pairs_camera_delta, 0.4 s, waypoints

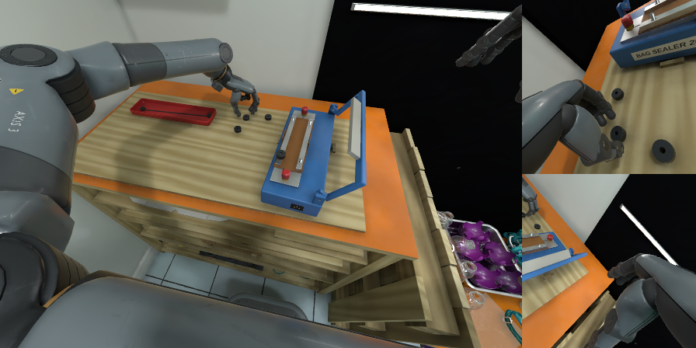R 389 -166 328, 0 61 80, -7 -79 60, 96, tips 17 -13 122, 29 106 123, 6 107 125, -18 107 121. L -56 -226 712, 0 60 80, -90 34 -26, 34, tips 17 -21 123, 26 -72 124, 6 -72 125, -13 -40 66. Base. Camera 482, 0 -60 -80

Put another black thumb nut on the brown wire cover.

R: position x=+0 y=+0 z=+0 thumb thumb_x=+0 thumb_y=+0 thumb_z=+0 index index_x=+0 index_y=+0 index_z=+0 middle middle_x=+0 middle_y=+0 middle_z=+0 ring ring_x=+0 ring_y=+0 ring_z=+0 | L: position x=+1 y=+12 z=+16 rotation rx=+0.1 ry=+0.0 rz=+0.0 thumb thumb_x=+1 thumb_y=+0 thumb_z=+0 index index_x=+0 index_y=+0 index_z=+0 middle middle_x=+0 middle_y=+0 middle_z=+0 ring ring_x=+0 ring_y=+0 ring_z=+0 | base forward=+0 left=+0 turn_left=+0.0
